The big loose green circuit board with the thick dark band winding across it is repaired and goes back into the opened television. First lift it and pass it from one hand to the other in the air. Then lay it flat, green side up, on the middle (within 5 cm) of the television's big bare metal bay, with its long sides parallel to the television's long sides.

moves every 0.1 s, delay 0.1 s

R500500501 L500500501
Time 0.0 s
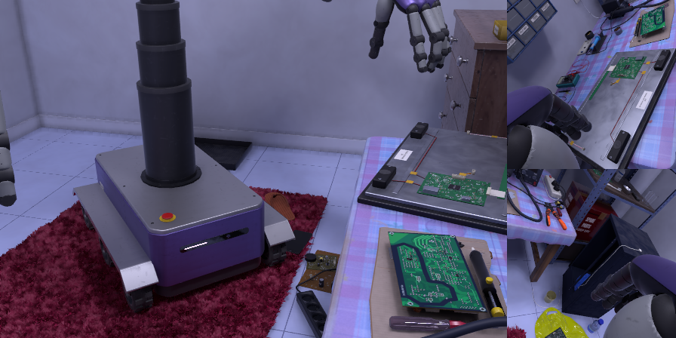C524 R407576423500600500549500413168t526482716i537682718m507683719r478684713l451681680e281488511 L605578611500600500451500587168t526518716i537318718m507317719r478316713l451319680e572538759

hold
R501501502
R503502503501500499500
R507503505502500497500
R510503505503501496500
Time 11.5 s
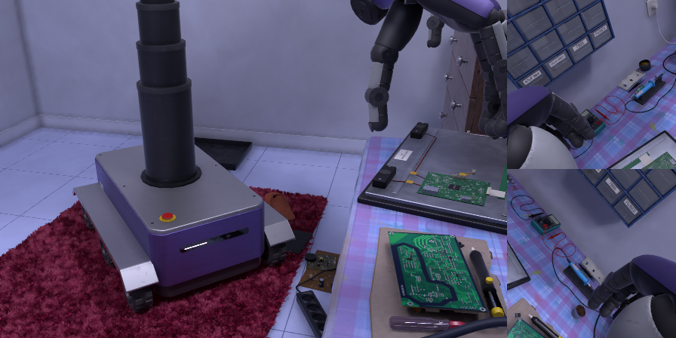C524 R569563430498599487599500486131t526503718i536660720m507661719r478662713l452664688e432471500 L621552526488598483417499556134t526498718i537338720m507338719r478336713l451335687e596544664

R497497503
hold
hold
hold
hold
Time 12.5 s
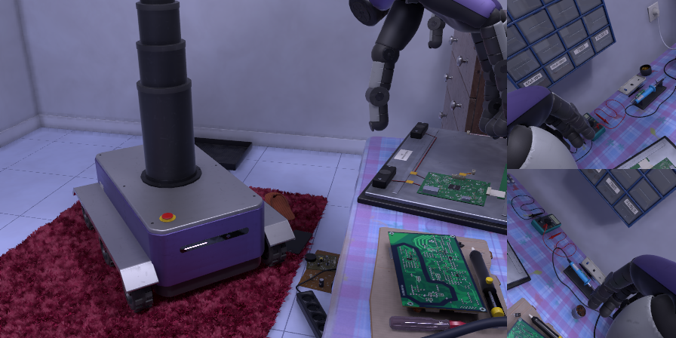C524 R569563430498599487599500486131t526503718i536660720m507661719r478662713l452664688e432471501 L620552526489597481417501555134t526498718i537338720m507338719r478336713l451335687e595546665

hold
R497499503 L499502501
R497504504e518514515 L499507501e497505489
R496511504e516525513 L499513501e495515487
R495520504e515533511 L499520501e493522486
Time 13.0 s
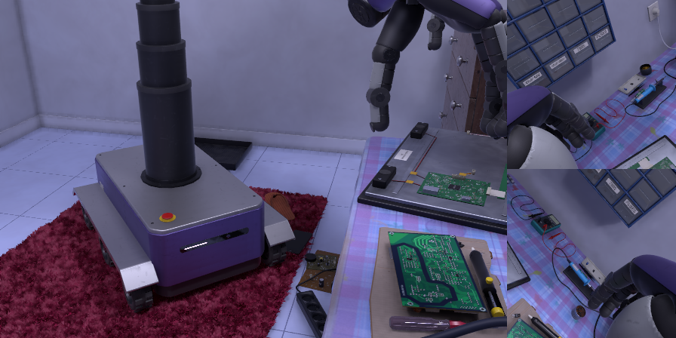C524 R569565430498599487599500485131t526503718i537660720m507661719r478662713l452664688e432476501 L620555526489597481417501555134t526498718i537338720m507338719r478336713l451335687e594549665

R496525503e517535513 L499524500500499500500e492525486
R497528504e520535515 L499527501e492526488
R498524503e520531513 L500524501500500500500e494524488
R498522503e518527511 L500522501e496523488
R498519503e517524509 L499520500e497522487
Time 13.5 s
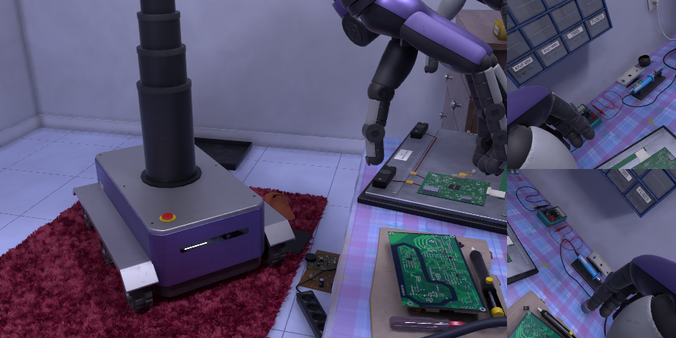C524 R569579430498599487599500485131t526503718i537660720m507661719r478662713l452664688e431495500 L620568526488597481417501555134t526498718i537338720m507338719r478336713l451335687e590563663

R498519503e517524509 L499521501e497522488
R498519503e516523508 L500521501e498522488
R498521502e517523508 L500522501e498522489
R498520501e516523507 L499520500e499521488
R498520501e516523507 L499521500e499522488
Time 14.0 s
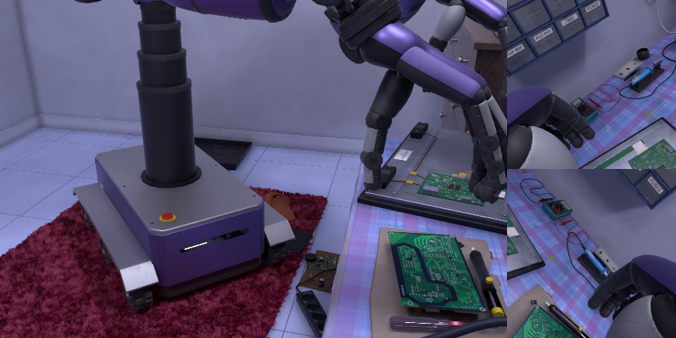C524 R569590430498599487599500485131t526503718i537660720m507661719r478662713l452664688e429511498 L620579526488597481417501555134t526498718i537338720m507338719r478336713l451335687e588577661

R498521501e516523506 L499522501e498523488
R499521502e516523506 L499522501e498523488
R499520501e515523505 L500520501e498522488
R499519501e515523505 L500520501e498522488
R498519501e514523505 L500520501e498522487
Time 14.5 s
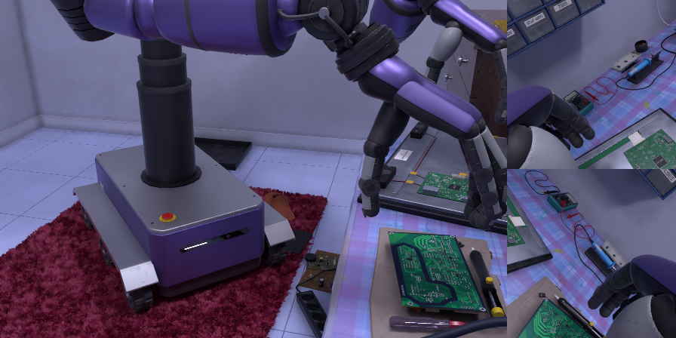C524 R569601430498599487599500485131t526503718i536660720m507661719r478662713l452664688e428528496 L620590526488597481416501555134t526498718i537338720m507338719r478336713l451335687e587590659

R499519502e514524505 L500521500e498522487
R500518501e515523505 L500519500e498522487
R500515501e515523504 L499517500e497523485
R500511501e514521503 L499512500e498521483
R499505501e514513505 L499506500e498514485
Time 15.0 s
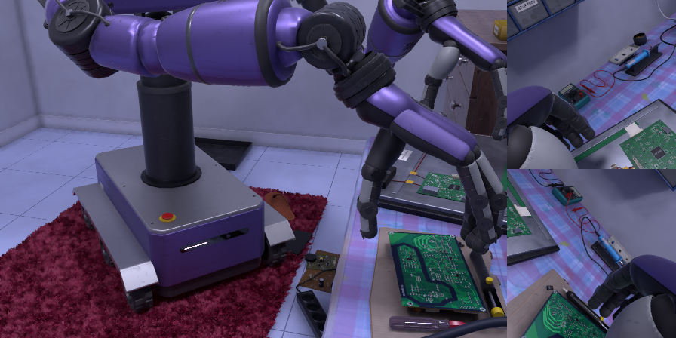C524 R569611430499599487599499485131t526503718i537660720m507661719r478662713l452664688e428545495 L620600526488597481416501555134t526498718i537338720m507338719r478336713l451335687e585603655

R500499500499500500500e515501507 Le497504488
Re515492507 L500498501
L500500501
hold
hold
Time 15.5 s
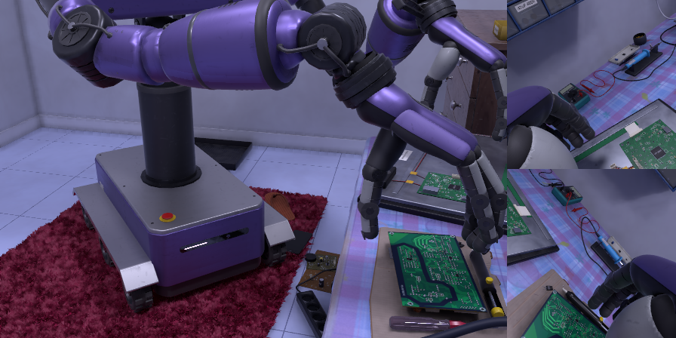C524 R569610430498599486599500485131t526503718i537660720m507661719r478662713l452664688e429547496 L620599526488597481416501555134t526498718i537338720m507338719r478336713l451335687e584605654

Le504497497
Le515491504
Le525486510
Le530482512
Le530481512
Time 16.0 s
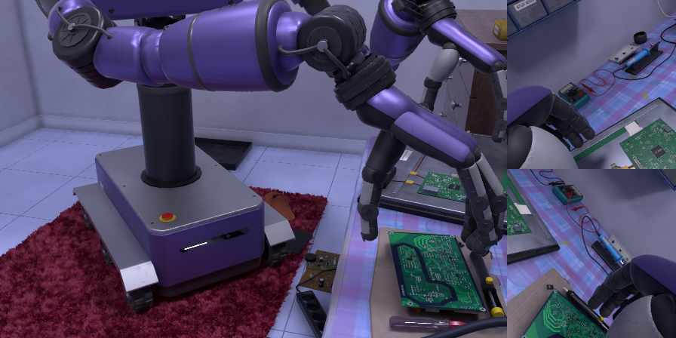C524 R569610430498599486599499485131t526503718i536660720m507661719r478662713l452664688e429547495 L620600526489598481416501555134t526498718i537338720m507338719r478336713l451335687e593600659

Le529479512
Le528478511
Le527478510
Le526477509
Le525476509
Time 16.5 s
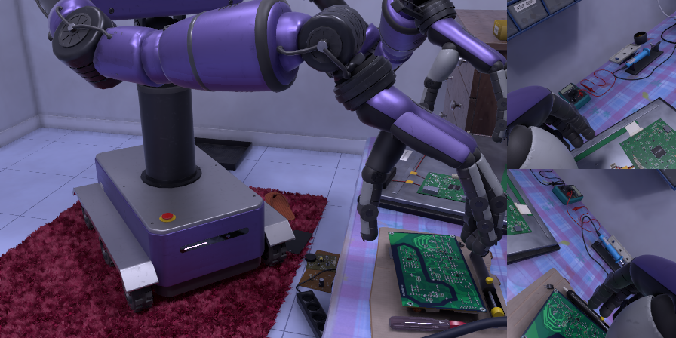C524 R569610430498599486599499485131t526503718i537660720m507661719r478662713l452664688e429547495 L620600526490598481416501555134t526498718i537338720m507338719r478336713l451335687e608589666

Le524475508
Le523475506
Le522475505
Le520474504
Le519474504
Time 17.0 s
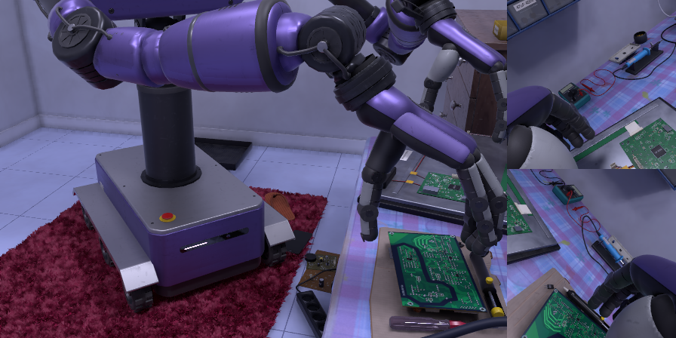C524 R569610430498599486599500485131t526503718i537660720m507661719r478662713l452664688e429547495 L620600526489598481416501555134t526498718i537338720m507338719r478336713l451335687e620575672

Le518474503
Le517475502
Le515476500
Le510484498
hold
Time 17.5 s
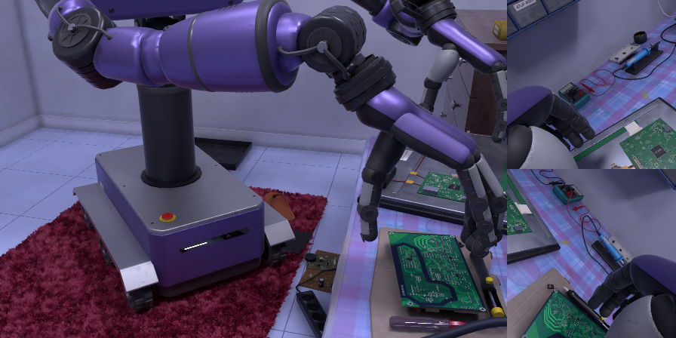C524 R569610430498599486599499485131t526503718i536660720m507661719r478662713l452664688e429547495 L620599526489598481416501555134t526498718i537338720m507338719r478336713l451335687e628562675

hold
L500501501499500500500
L500500501
hold
R501500500
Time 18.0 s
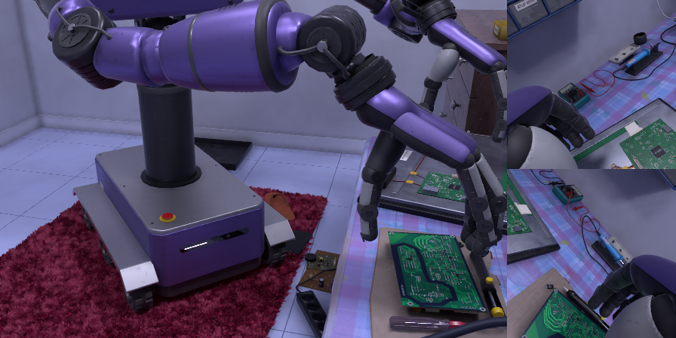C524 R569610430498599486599499485131t526503718i537660720m507661719r478662713l452664688e429547495 L620599526489597480416501555134t526498718i537338720m507338719r478336713l451335687e629562676

R503500497
R506501494501499501500e525474508
R507503494e528471508
R505507495e523478509
R501514499e513491507
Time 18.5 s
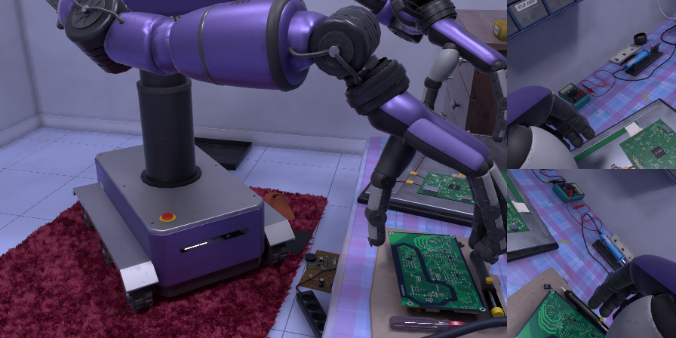C524 R572612427496599488599502487131t526503718i537660720m507661719r478662713l452664688e437538497 L620599526489597480416502555134t526498718i537338720m507338719r478336713l451335687e629562676

R498517501e507497505
R497514502e506498504
R497508501e507496504
R497502502e508494504
R494502502501500499500e508493503
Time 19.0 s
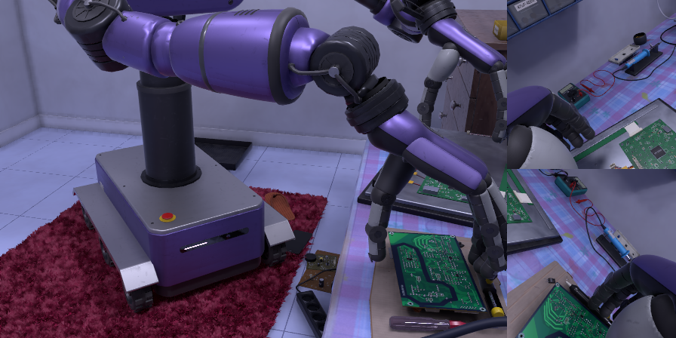C524 R572618427497599487599501486131t526503718i536660720m507661719r478662713l452664688e434539496 L620599526489597480416501555134t526498718i537338720m507338719r478336713l451335687e629562676

R490506502504501499500e508492502
R487507501506503499500e506493501
R485505502508505499500e503494499
R484502502509505498500e501495498
R484500501509505498500
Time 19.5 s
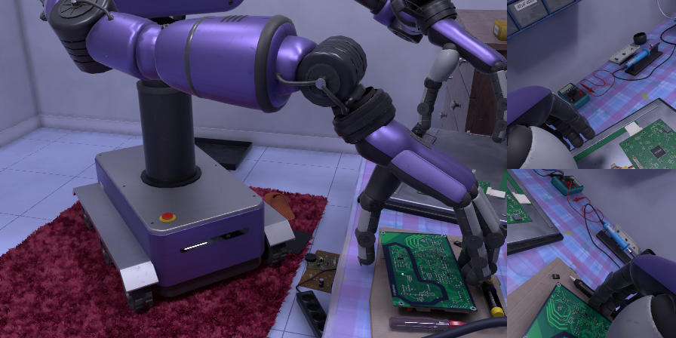C524 R566621428500600498598500480131t526503718i536661720m507661719r478662713l452664688e427538491 L620599526489597480416501555134t526498718i537338720m507338719r478336713l451335687e629562676

R484499501509506499500m500499500
R486500503509505499500
R489500502508504499500
R492500501506502500500m500498500
R496499501503501501500
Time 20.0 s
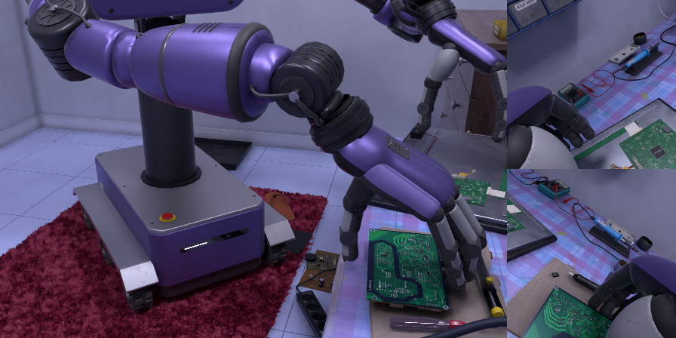C524 R561621429502599511596501473131t526503718i536661720m507660719r478662713l452664688e422541488 L620599526489597480416501555134t526498718i537338720m507338719r478336713l451335687e629562676

R498499501
hold
hold
Rm499500500
hold
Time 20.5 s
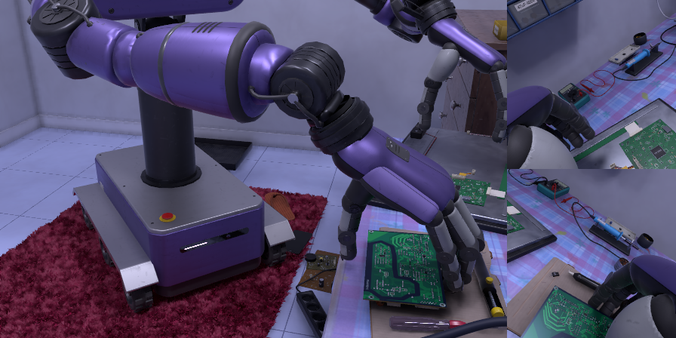C524 R561621429501599511596502473131t526503718i536661720m507660719r478662713l452664688e423540489 L620599526489597480416501555134t526498718i537338720m507338719r478336713l451335687e629562676

hold
hold
Rm501500500
hold
hold
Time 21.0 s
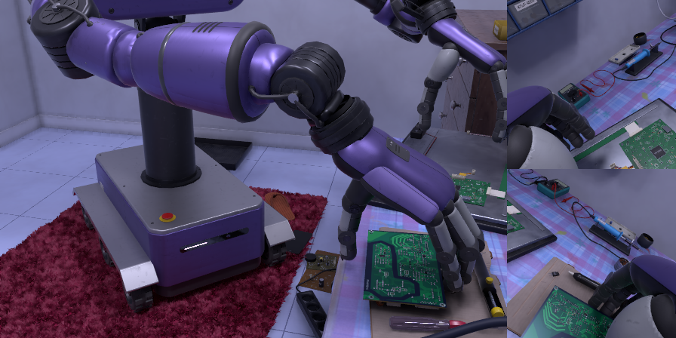C524 R561621429501599511596502473131t526503718i536661720m507660719r478662713l452664688e423540489 L620599526489597480416501555134t526498718i537338720m507338719r478336713l451335687e629562676

R498500498500499499500
R497500491499498498500i500501500m500499500r500499500l500498501
R496500486498497497500t500502500i500499500r500497500
R496500486498497497500t500512501i500495501m500497500
R497500490498498498500t500503500i500499500m500499500
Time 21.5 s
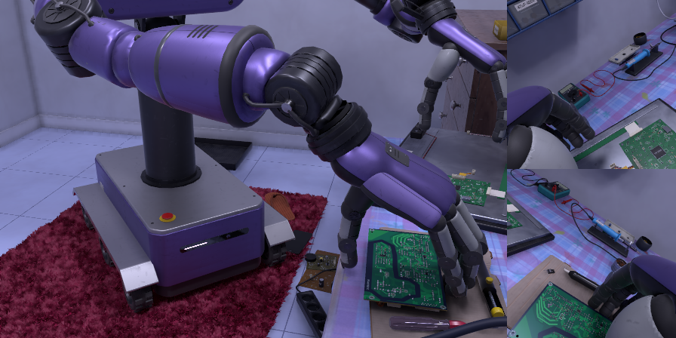C524 R561622423504599510597498478126t526507718i536659720m507659719r478660713l452662689e425539490 L620599526489597480416501555134t526498718i537338720m507338719r478336713l451335687e629562676

Rt501512500i500494500m500495500
Rt501519500i500490500m500493500
R498499503t500497499i500502499m500499500r500499500l500499500
Rt499496499i500502499m499500500r500492500l500493502
Rt500508499i500495500m500497500
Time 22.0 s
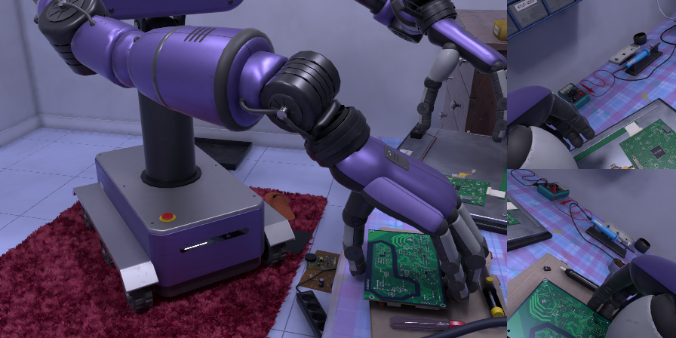C524 R561622422505600508598497478118t526512718i536657719m507655719r478657713l452659690e426539490 L620599526489597480416501555134t526498718i537338720m507338719r478336713l451335687e629562676

Rt501524499i500487501m500493500
Rt502531497i500483500m500490499r500496500l500498500
Rt501529498r500495500l500498500
Rt501529497i500481499m500491499r500495500l500495500
Rt501529497i500480500m500491500r500494500l500496501
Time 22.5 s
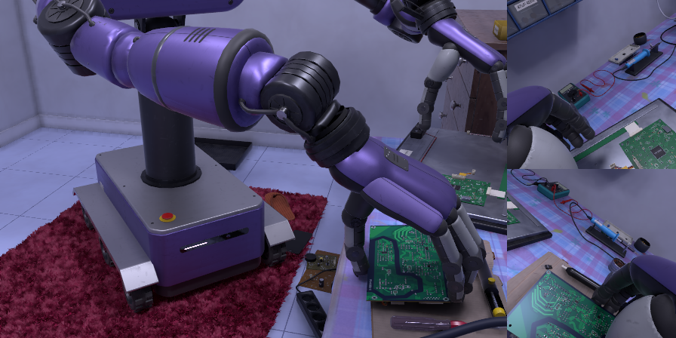C524 R560622422504600508598497478101t527522718i537651719m507647719r478651713l452654691e426539490 L620599526489597480416501555134t526498718i537338720m507338719r478336713l451335687e629562676

Rl500496501
Rt500528497i499485500m501494500r500495500l501496501
Rt500522498i499490500m500497500
Rt499517498i500492500m500499499
Rt499514499i500494501r500497500l501498500
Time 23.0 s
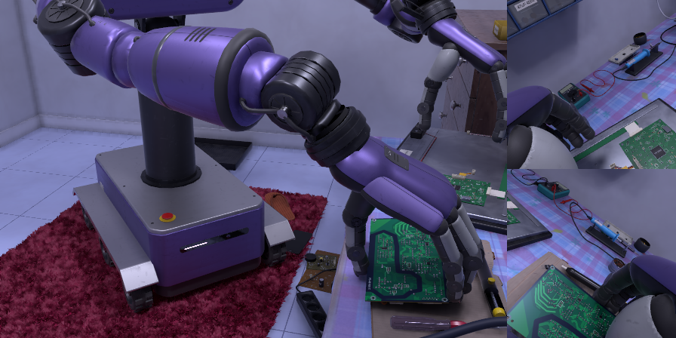C524 R561622422504600508598497478097t527523718i536647719m507644719r478648713l451652691e426539490 L620599526489597480416501555134t526498718i537338720m507338719r478336713l451335687e629562676

Rt499511499i500495500m501500500
R498498501t498510499i500496500
R499497501t498512499i500494500l501497501
Rt498513499m500499500
R498498503t499513499
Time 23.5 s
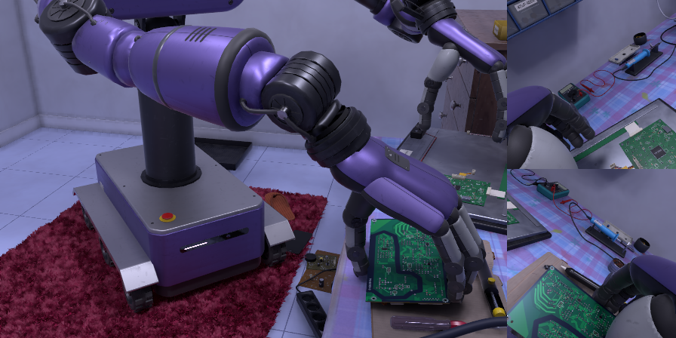C524 R561622422504600508598497478098t527522718i537648719m507645719r478648713l452652691e427538490 L620599526489597480416501555134t526498718i537338720m507338719r478336713l451335687e629562676

Rl500498500
R497497502
R497495502
R498490502 L499500500
R500478504l501497501 L498499498
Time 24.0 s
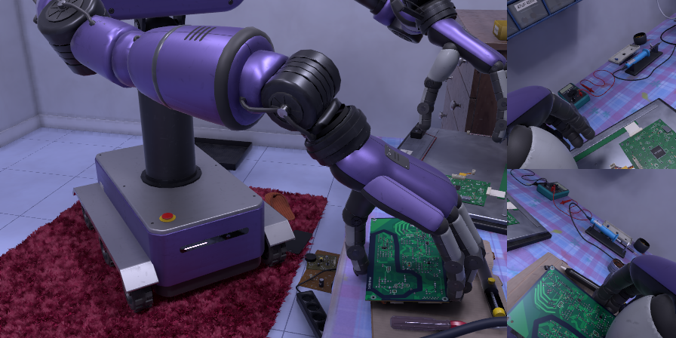C524 R561621422505600508598497478098t527522718i537648719m507645719r478648713l451652691e425538490 L620599526489597480416501555134t526498718i537338720m507338719r478336713l451335687e628562676

R502467508500501500500 L498499497
R507458516499502501500 L497498496
R513457525499503502500e512479499 L497498495
R519465535500503504500e520478505 L497499494
R522476540500504505500e528482510 L497499494
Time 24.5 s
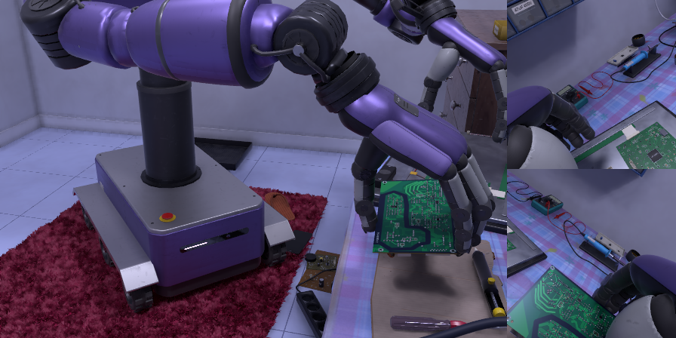C524 R566602431503600506596499472098t527522718i537648719m507645719r478648713l452652691e421533485 L619599523489597480416501555134t526498718i537338720m507338719r478336713l451335687e628562672

R525488544500504505500e532489516 L496499495
R525495545500504504500e534492517 L496498495
R525498545500504504500e535493520 L497497494
R525498545499504504500t498512499r501497500l501498500e535486519 L496497494500501499500
R526498546499504504500e535475518 L496499494
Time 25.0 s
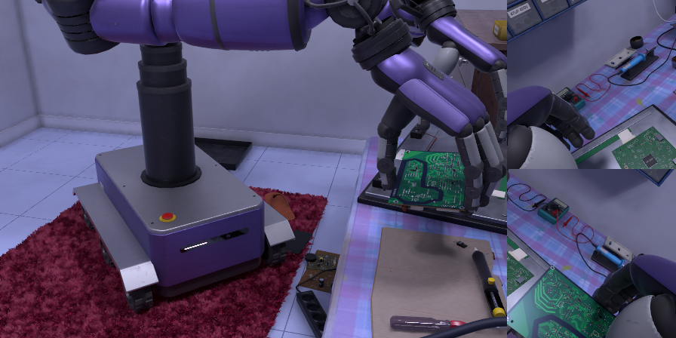C524 R579600454495600505593507463098t527522718i537648719m507645719r478648713l452652691e433527491 L618598519489598481417501555134t526498718i537338720m507338719r478336713l451335687e627563668

R525498545499504504500e536467520 L497498495
R524497543499504503500e536473523 L498499496
R522497541499504503500e536486528 L498498497
R518499535499503502500e531496527 L498500498
R515500528499502501500
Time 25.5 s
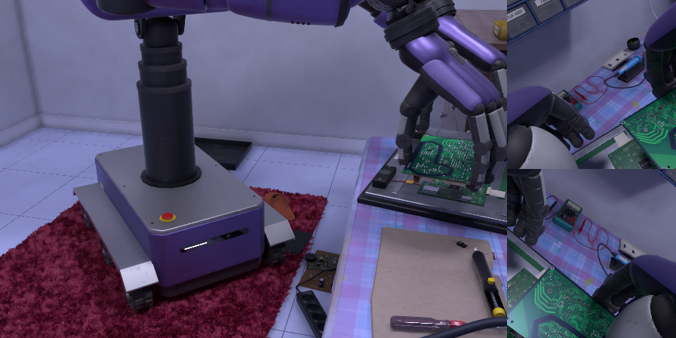C524 R593599477487599504588513455098t526522718i537648719m507645719r479648713l452652691e449515501 L617597517489598481417502555134t526498718i537338720m507338719r478336713l451335687e627563665

R508499517499501500500
R503499510
R500500504500500499500
hold
hold
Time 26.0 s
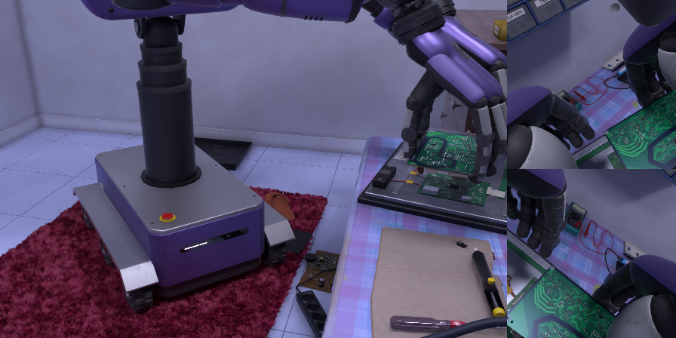C524 R595599481487599504587513453098t526522718i537648719m507645719r479648713l452652691e452514504 L617597517489598481417502555134t526498718i537338720m507338719r478336713l451335687e627563665

hold
hold
R499499501
hold
hold
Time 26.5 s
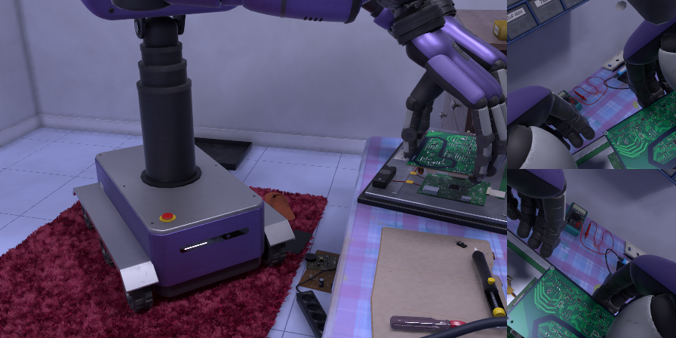C524 R595599481487599504588513454098t526522718i537648719m507645719r479648713l452652691e451515503 L616597517489598481417502555134t526498718i537338720m507338719r478336713l451335687e626563665

R499499502 L499500500
L498500499
L496499496
L492499488499500499500
Rl500497501 L487500479
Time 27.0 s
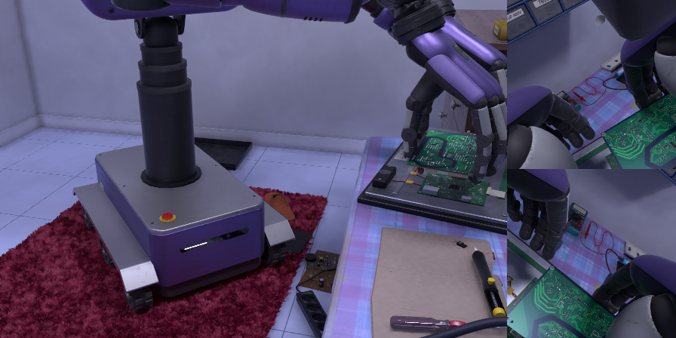C524 R595599481487599504588513454098t526522718i537648719m507645719r479648713l452652691e451515503 L615597514490597480417502555134t526498718i537338720m507338719r478336713l451335687e626564662

L482501471
L480500467t500498500i500502500m500504500r500504500l500504502
L481499469t500497500i500503500r500505500e487503458
L485499475l500503501e489501466
Rt501512499r500498500l500499500 L491500484i500500499r500501500
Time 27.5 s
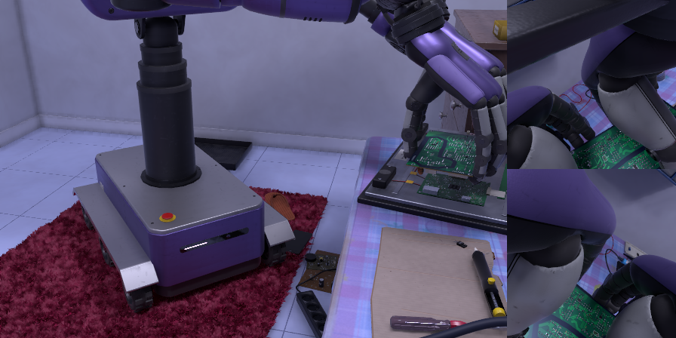C524 R595599481487599505588514454098t526522718i537648719m507645719r479648713l452652691e452515504 L606597498490598481417503556128t527496718i537341720m507341719r478341713l452339689e620567644

L495500492t500490500i500504500m500503500
L498500498t500498500i500501500m500501500
Lt500490500i500506501m500503500
Lt500499500i500504500m500504500r500504500l500511502
Rt499513499l501498501 Lt500491500i500510500m500512500r500512500l500518502
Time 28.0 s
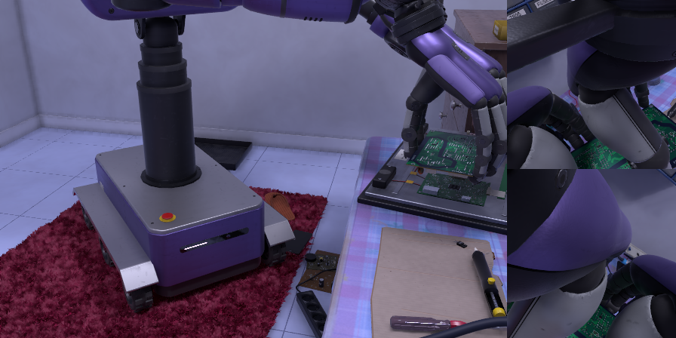C524 R595599481487599504588513454098t528522718i537648719m507645719r478648713l451652691e451515503 L605597496490598480417503555115t527487718i537346720m507345719r478342713l452342690e619567642

Lt500491500i500497500m500512500r500512500l500511501
Lt500503500i500496500m500512500r500512500l500505500
Rt499513499l500499500 Lt500494500i500506500m500499500r500502500l500495500
Lt500481499i500514500m500502499
Lt501469497i500518499m500504498r500497500
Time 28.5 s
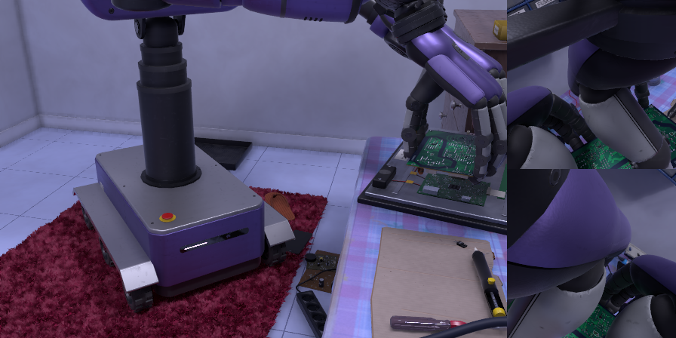C524 R595599481487599504588513454098t527522718i537648719m507645719r478648713l452652691e451515503 L605597496490597480417503555106t527483718i537348720m507352719r478354713l451350691e619567642

Lm500506499r500499500
Lt501471497i500520499m500511499r500504500l500504500
Rt499511499 Li499521499m500512499r500505500
Ll500503500
hold
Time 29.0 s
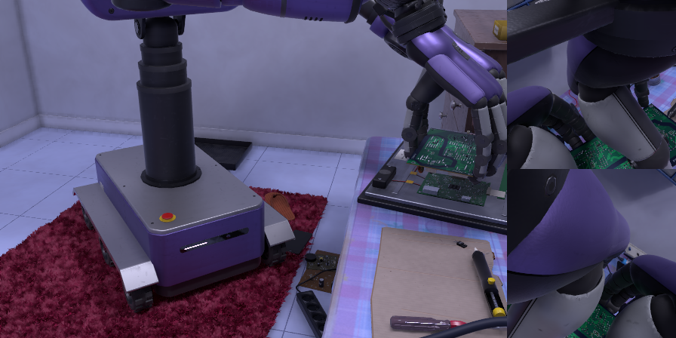C524 R595599481487599504588513454098t527522717i537648719m507645719r478648713l452652691e451515503 L605597496490598480417503555104t527481718i536348719m507353719r478355713l452354691e619567642

Rt499510499
Ri500495500
L499498500
Rt499510500
hold
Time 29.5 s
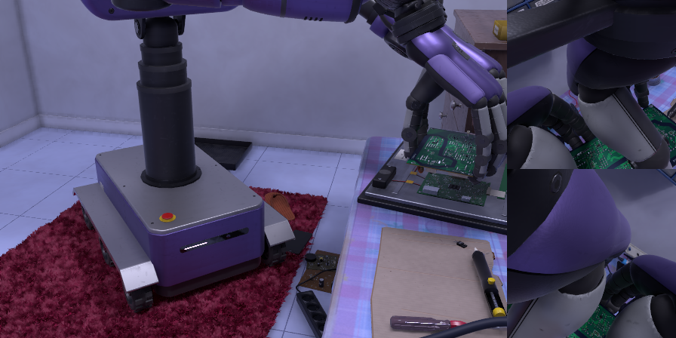C524 R595599481487599504588513454097t526522717i537648719m507645719r478648713l452652691e451515503 L605597496490598480417503555104t527481718i536348719m507353719r478355713l452354691e619567642

L500499501
hold
R498501501t500505500i500498500r500499500
Rt500499500i500499500r500499500l500501500
Rt500498500i500501500m500502500r500502500
